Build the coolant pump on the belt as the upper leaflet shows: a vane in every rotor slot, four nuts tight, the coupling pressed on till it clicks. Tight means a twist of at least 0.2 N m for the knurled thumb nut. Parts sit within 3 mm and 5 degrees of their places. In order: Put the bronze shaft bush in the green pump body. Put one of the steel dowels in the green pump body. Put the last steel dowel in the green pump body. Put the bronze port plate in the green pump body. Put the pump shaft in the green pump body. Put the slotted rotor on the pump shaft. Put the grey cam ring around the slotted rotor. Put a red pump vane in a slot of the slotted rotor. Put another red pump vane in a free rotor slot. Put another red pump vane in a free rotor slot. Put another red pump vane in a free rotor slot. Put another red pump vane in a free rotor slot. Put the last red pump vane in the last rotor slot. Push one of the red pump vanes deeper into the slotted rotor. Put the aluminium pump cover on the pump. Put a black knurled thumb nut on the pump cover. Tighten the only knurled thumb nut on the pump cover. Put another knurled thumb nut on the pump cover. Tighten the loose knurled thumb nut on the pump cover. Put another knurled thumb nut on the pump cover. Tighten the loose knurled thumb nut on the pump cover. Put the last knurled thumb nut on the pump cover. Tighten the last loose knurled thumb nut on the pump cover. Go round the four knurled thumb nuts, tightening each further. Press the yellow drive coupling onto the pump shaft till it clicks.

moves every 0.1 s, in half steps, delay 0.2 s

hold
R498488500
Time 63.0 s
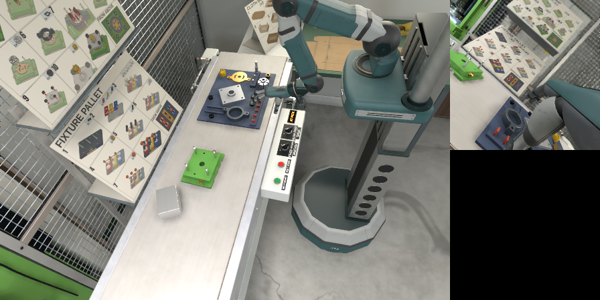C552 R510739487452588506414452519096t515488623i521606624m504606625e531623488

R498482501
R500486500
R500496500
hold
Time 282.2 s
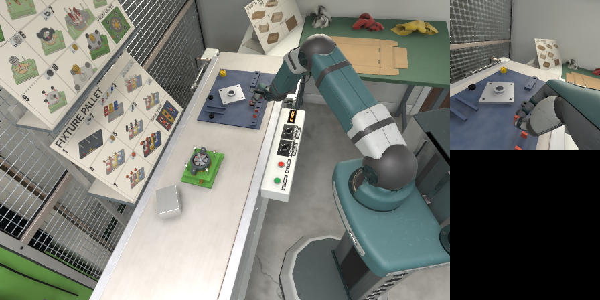C552 R497742501447584510519500598000t515538624i516553625m506544563e543626422

R431478416498484501500
R430488414500482502500
R430496412500482500500
R430498412500482500500
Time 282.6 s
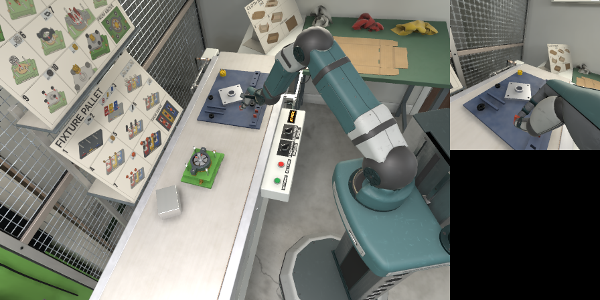C552 R483733482446584503507500600000t515538624i516553625m506544563e536615412

R430500412500482502500
R430500412500482502500
R430500412500480500500
R430498412500480500500
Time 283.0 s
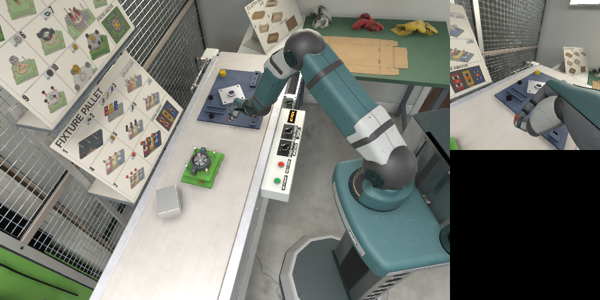C552 R471733467446584498495500600000t515538624i516553625m506544563e531613407

R430500412498480500500
R430502412498480501500
R435516419500482502500
R445540430500484502500
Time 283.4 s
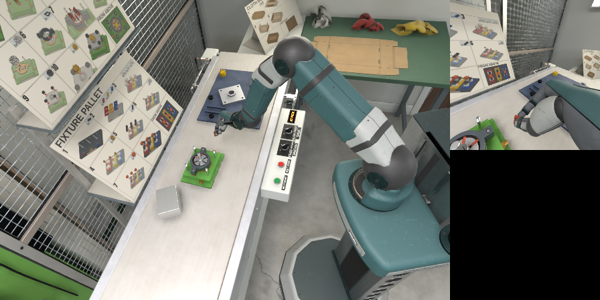C552 R456733446447584489479500598000t515538624i516553625m506544563e522612397

R462556450500488500500
R482560473
R494544490
R500522498t503512496m500501500
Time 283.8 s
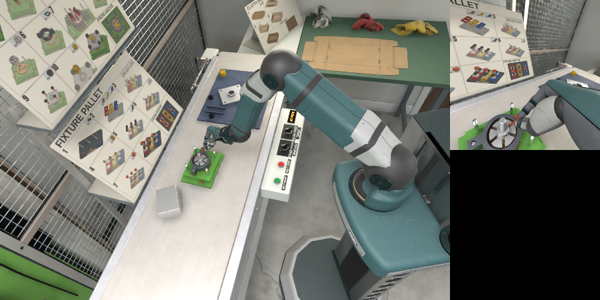C552 R446742434448584483469500595000t515538624i516553625m506544563e514620395

hold
hold
R502504500
R502508500
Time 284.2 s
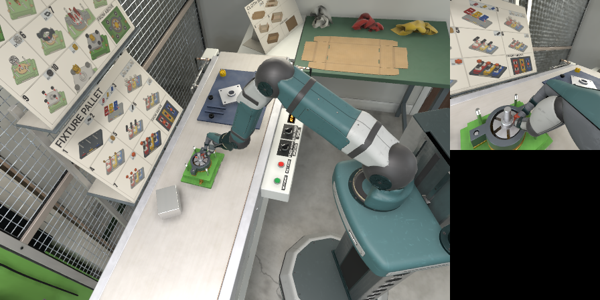C552 R446746433448584483469500595000t516538624i516553625m506545563e513623395

R502508500
R502506499
hold
hold
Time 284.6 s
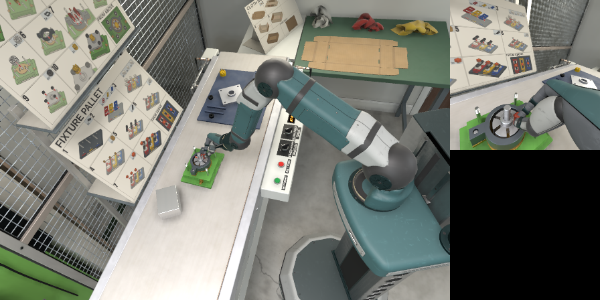C552 R446747433448584483469500595000t516538624i516553625m506545563e513624396

R500502502
hold
R500502502
hold
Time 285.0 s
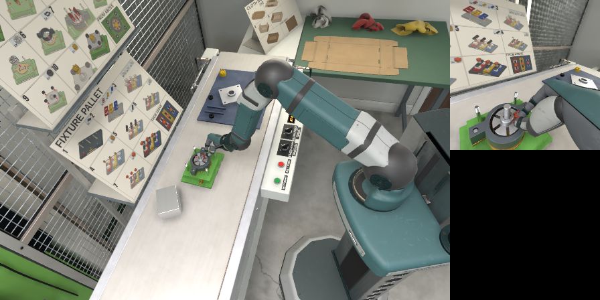C552 R447748433448584483469500595000t516538624i516553625m506545563e513624396

R500502498
R501502496
hold
hold
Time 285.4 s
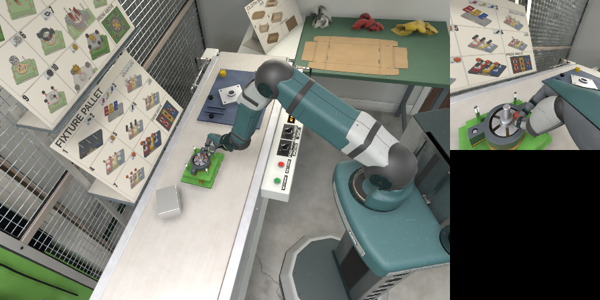C552 R447748433448584483469500595000t516538624i516553626m506545563e513624396

R500502502
R499502504
hold
hold
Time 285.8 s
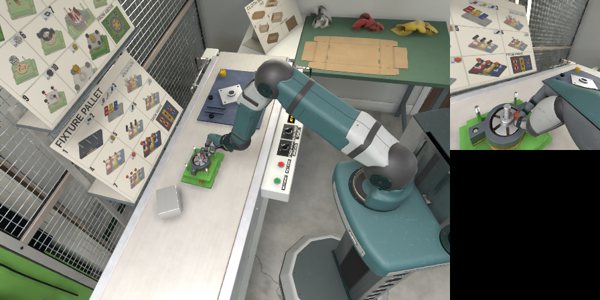C552 R447748433448584483469500595000t516539624i516553626m506545563e513624396

R500504500
R500504498
Rt500511496
R500504498
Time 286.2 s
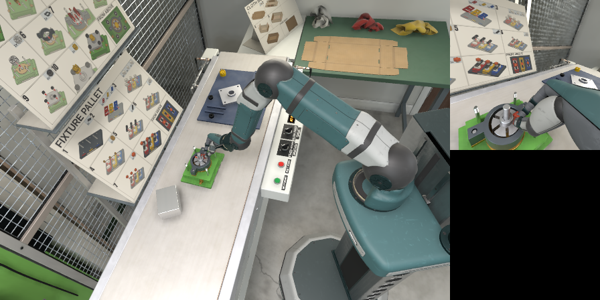C552 R447748434448584483470500595000t517539624i516553626m506545563e513624396

hold
hold
R500498498
R500492500
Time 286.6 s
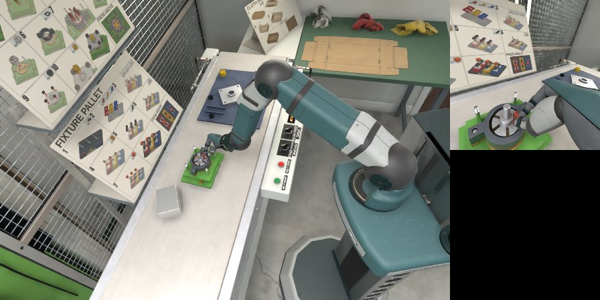C552 R447748434448584483469500595000t516539624i516553626m506545563e513624396

R500492500
hold
hold
hold
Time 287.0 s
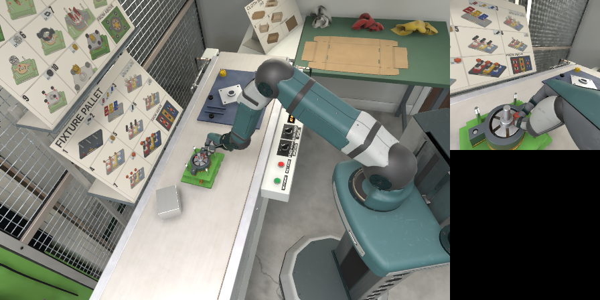C552 R447747433448584483469500595000t516539624i516553626m506545563e513623396

hold
R500502500
R500506500
R500508500
R500506498
hold
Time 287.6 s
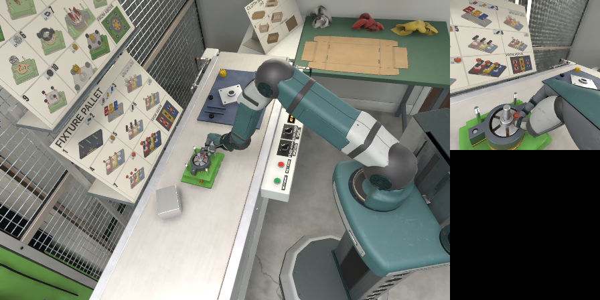C552 R447748433448584483469500595000t516539624i516553626m506545563e513624396

hold
R500504502
hold
R500504502
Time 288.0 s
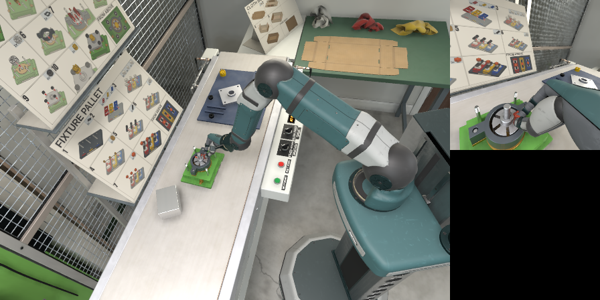C552 R447748433448584483469500595000t516539624i516553626m506545563e513624396

hold
R500504498
R503504497
hold
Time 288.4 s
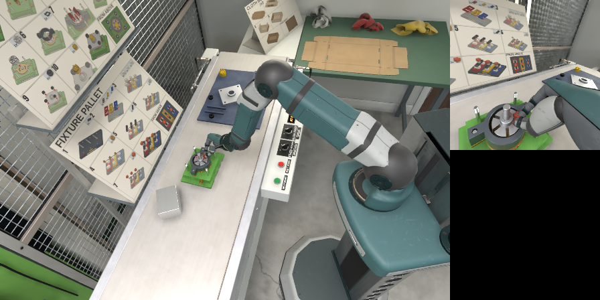C552 R447748434448584483469500595000t516539624i516553626m506545563e513624396

R500504498
R500504500
R499504504
hold
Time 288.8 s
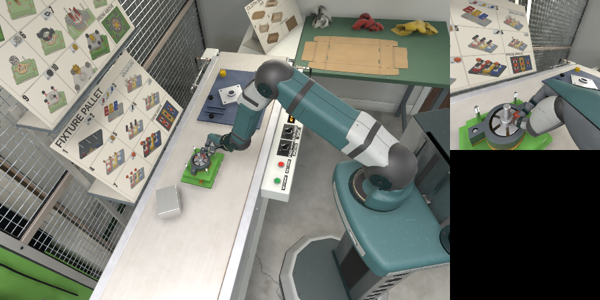C552 R447748433448584483469500595000t516539624i516553626m506545563e513624396

R500504500
R500504498
R500506498
R500506498
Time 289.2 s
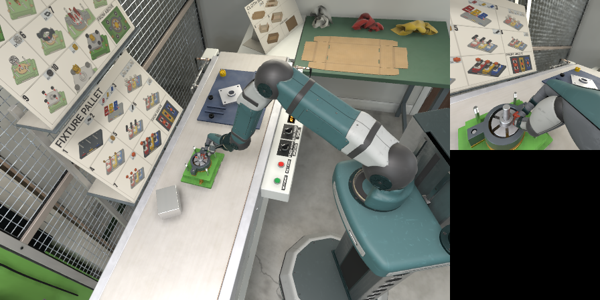C552 R447748434448584483470500595000t516539624i516554626m506545563e513624396

R500508498
hold
hold
R500500498
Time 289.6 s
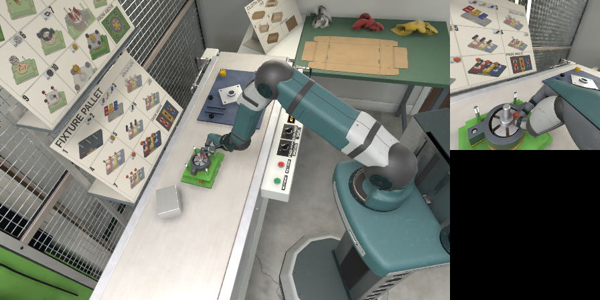C552 R446748434447583483470500595000t516539624i516554626m506545563e513625396

R500492498
hold
hold
hold
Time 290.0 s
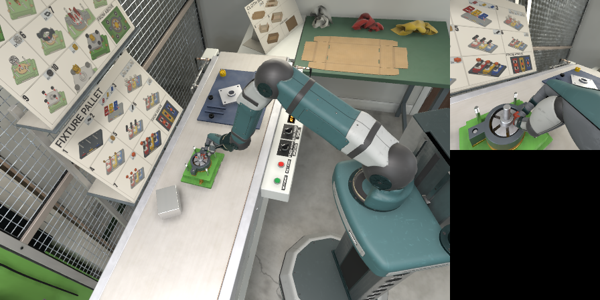C552 R446747433448584483469500595000t516539624i516554626m506545563e513624396

hold
R502502500
R504506501
hold
R500504500
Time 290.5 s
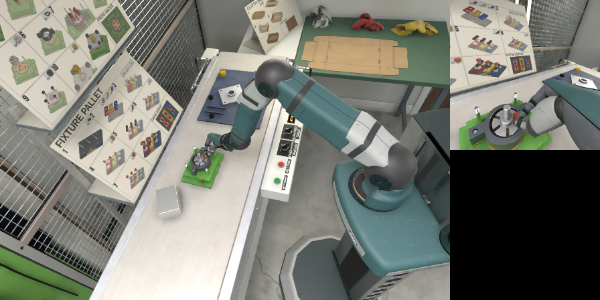C552 R447748433448584483470500595000t516539624i516554626m506545563e513624396

R500504498t500510497i502487495
hold
R500504500
R500506502
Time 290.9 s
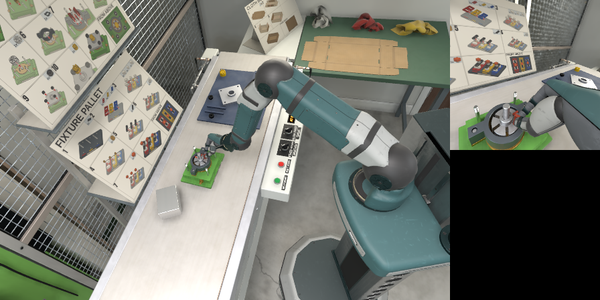C552 R447748433448584483470500595000t516539624i516554626m506545563e513624396

R500506502
hold
R500504498
R501504496
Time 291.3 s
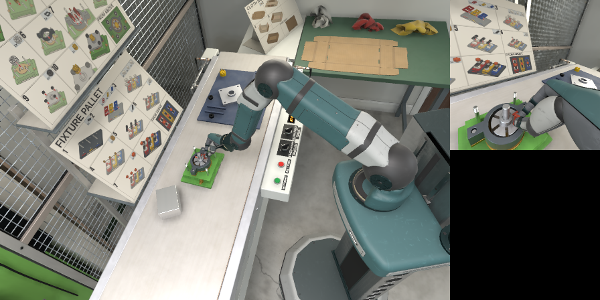C552 R447748434448584484470500595000t516539624i516554626m506545563e513624396

hold
R502506499
R500506502
R499506504
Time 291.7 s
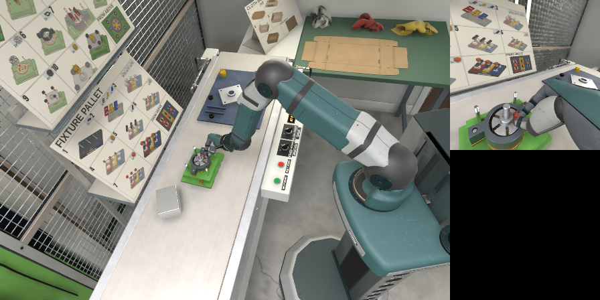C552 R447748433448584484470500595000t516539624i516554626m506545563e513624396

hold
hold
R500506498
hold
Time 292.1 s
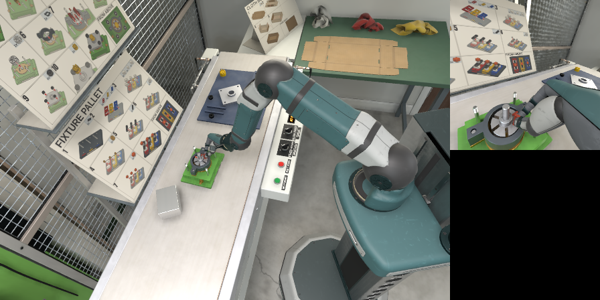C552 R447748434448584484470500595000t516539624i516554626m506545563e513625396

R500508498
hold
hold
R502502499
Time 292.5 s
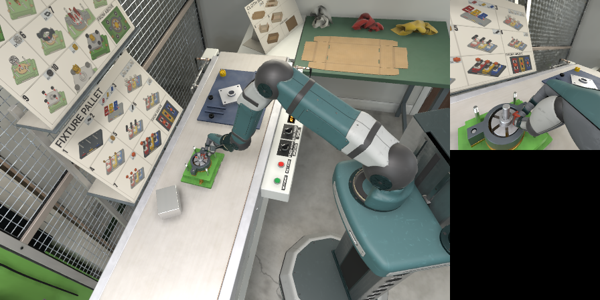C552 R447748434447583484470500595000t516539624i516554626m506545563e513625396

R502494499
hold
hold
hold
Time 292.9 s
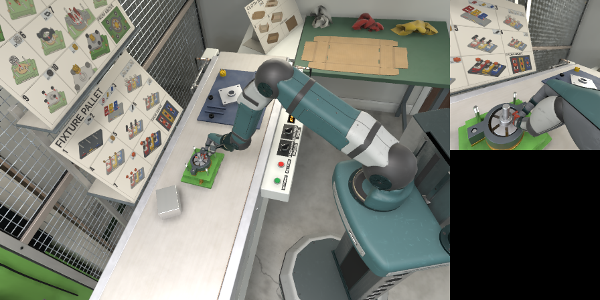C552 R447747434448584483470500595000t515539624i516553626m506545563e513624396

R498502500
R496504499
R498506500
R500506498
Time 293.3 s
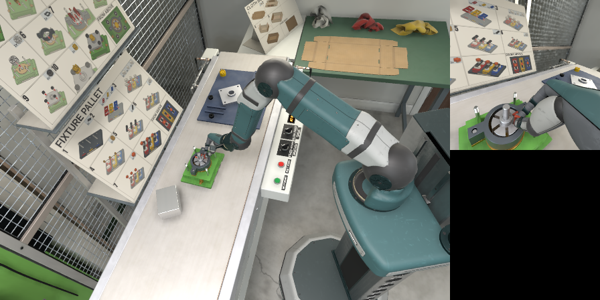C552 R447747434448584483469500595000t515539624i516553626m506545563e513624396

hold
R500506500
R500506502
R500506502
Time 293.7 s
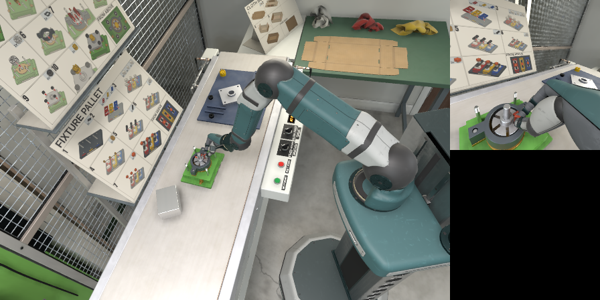C552 R447748433448584483469500595000t515539624i516553626m506545563e513624396

hold
hold
R500506498
R501506496
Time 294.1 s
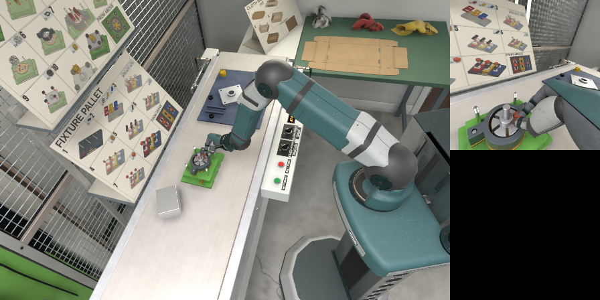C552 R447748434448584483470500595000t515539624i516553626m506545563e513624396

hold
hold
R500500502
R499500506
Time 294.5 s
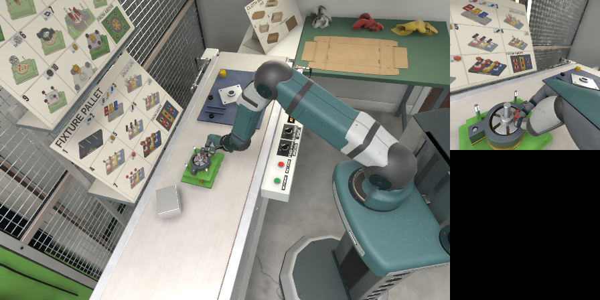C552 R447749433448584483469500595000t515538624i516553626m506545563e512625396

R499500504
hold
R500500498
hold
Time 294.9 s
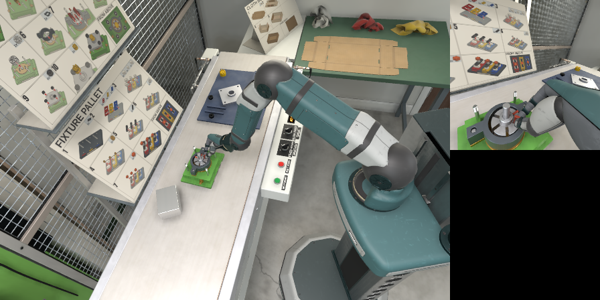C552 R447749434448584483470500595000t515538624i516553625m506545563e513625396

R500502498
hold
R500502500
hold
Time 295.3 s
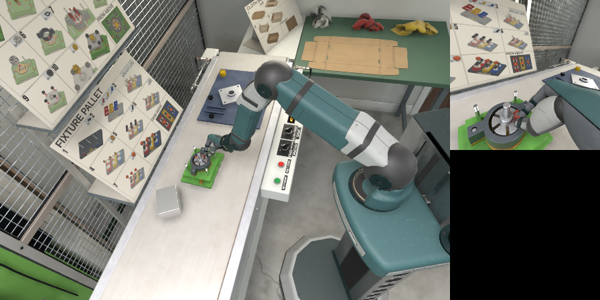C552 R447749434448584483469500595000t515538624i516553625m506545563e512625396

hold
hold
R498502500501496496500t502512496i502488496
R496506501502492490500
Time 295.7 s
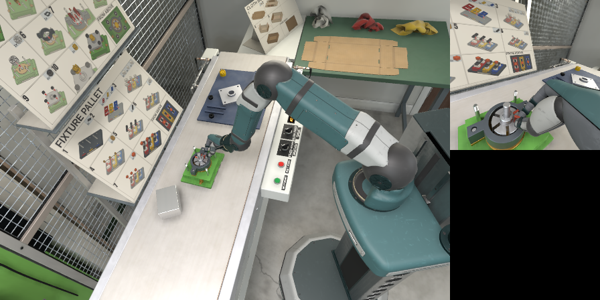C552 R447749434448584483469500595000t515538624i516553625m506545563e512625396

R493504504506488485500
R492500506508482481500
R490498506509480479500
R490498506509478479500
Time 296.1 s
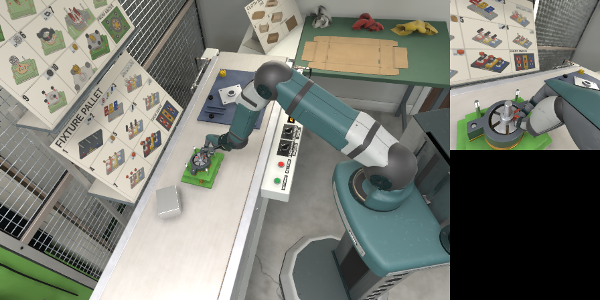C552 R446750434456588483463500593000t516538624i516553626m506545563e512625396

R492498506511478480500
R492498506510478482500
R492498506510476482500
R492500506512476482500
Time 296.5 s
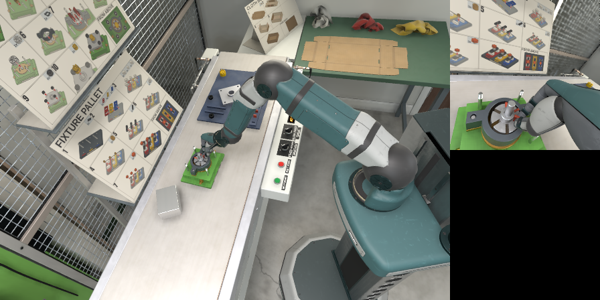C552 R445750435473595484447500585000t516538624i516552626m506545563e512624396

R492500508512476484500
R492500506511476486500
R490498506513474487500
R490498506513474487500
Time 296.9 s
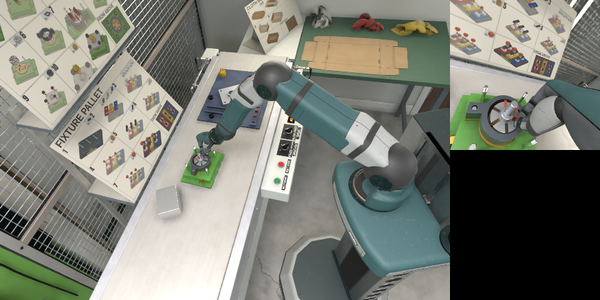C552 R444750436486598488435500576000t516537624i517552626m506545563e512625395

R490500506513474487500
R490500506515474489500
R489500504515474489500
R489500504514474491500
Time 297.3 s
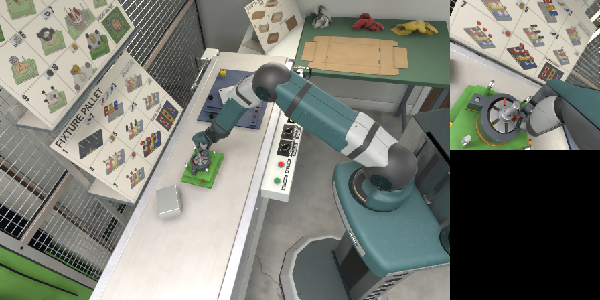C552 R442750437498600497421500561000t516537625i517552626m506545563e511626395

R489500504516474491500
R489500502516474491500
R489500502516476493500i502491496
R492500500514480495500
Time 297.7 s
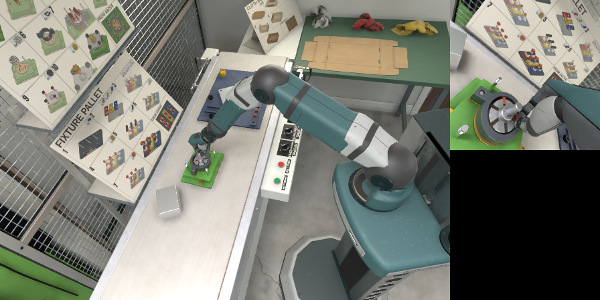C552 R440750438505600508411500545000t515537625i517552625m506545563e510627394

R493500496509486496500
R496500491504492499500
hold
hold
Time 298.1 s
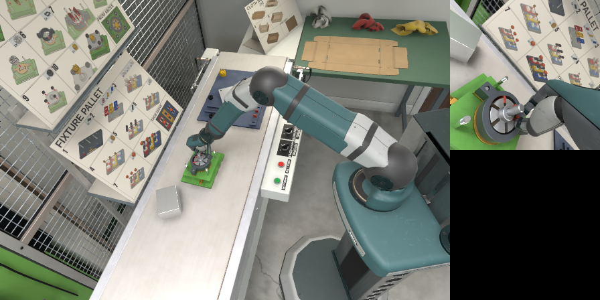C552 R439750437506599515406500535000t515537624i517552625m506545563e509627393

hold
Rt501507498i500495498
Rt500499500i500499500
Rt500498500i500502500
Rt500496500i500504500
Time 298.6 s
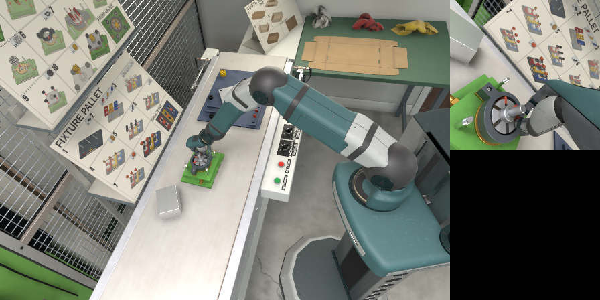C552 R439750437506599516406500535000t515537624i517552625m506545563e509627393

Rt500494500i499508500m500500502
Rt501494500i499509500m500499506
Rt501498500i499506500m500499504
Rm500499507
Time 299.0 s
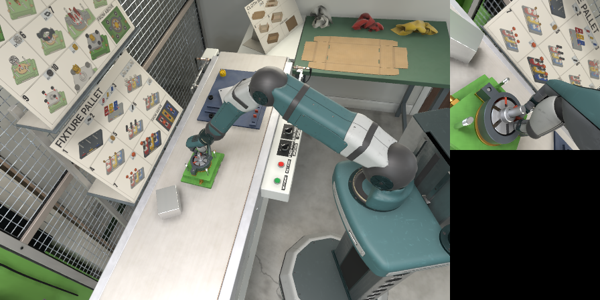C552 R439750437506599516406500535005t514532625i517558625m506545564e509627393

R500494500t500502500
R500482500i499500500m500500505
R500462500
R500442498m500500502
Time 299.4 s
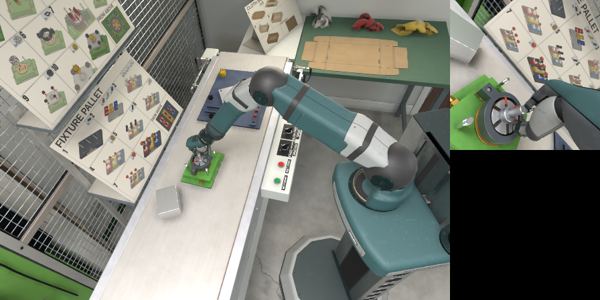C552 R439749437506599516406500535007t515531625i516562625m506544572e510626393

R511440513498506501500
R532456538493520503500
R548476560488530506500
R554490568486534507500
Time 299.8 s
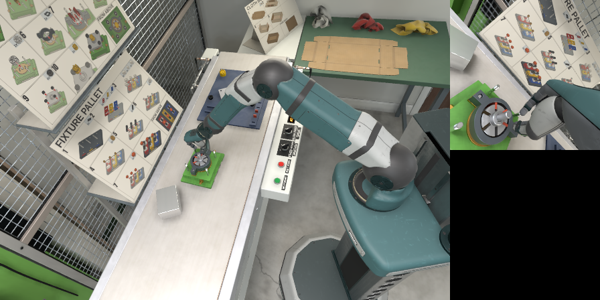C552 R441738438505599515407500538006t515532625i515562625m506544574e514618392

R556496568486536507500
R558500569488536507500
R558500569489536510500
R560500569489536510500
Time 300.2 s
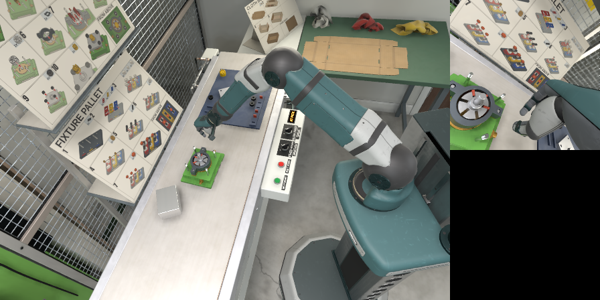C552 R451736451503600504420500560006t515532625i515562625m506544574e520617399

R558500569489536510500
R560500569491536510500
R560502567491536512500
R562500568493536513500
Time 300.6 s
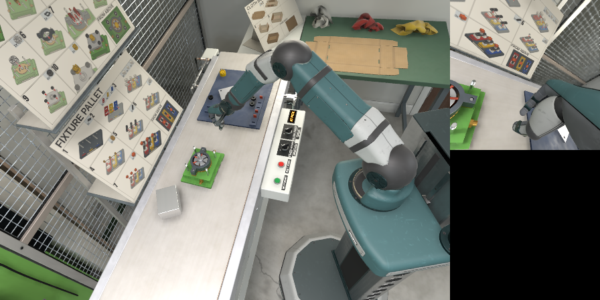C552 R463736465495600496438500578006t515532625i515562625m506544574e526617405

R562500570493536513500
R562500570495534513500
R564500570496534516500
R566500571496536516500
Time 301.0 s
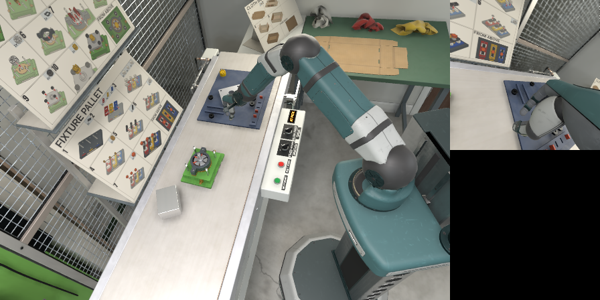C552 R473736477486599493457501590006t515532625i515562625m506544574e531618410

R567502573496536516500
R567502573498534516500
R569506574498534516500
R573514576500534518500
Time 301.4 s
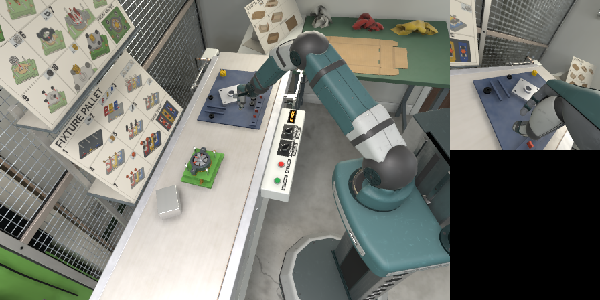C552 R487736494472596495485500599006t515532625i515562625m506544574e539622417

R574526577502534519500
R574540577502534519500
R573552576502532517500
R569558574504530517500
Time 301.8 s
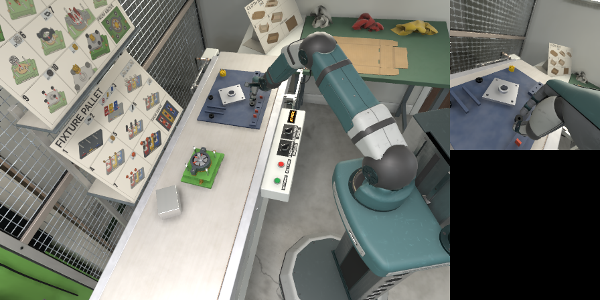C552 R499739507461592502506500600006t515532625i515562625m506544574e544627423

R561554564505524515500
R552546551506520512500
R535530535504512507500
R517514516
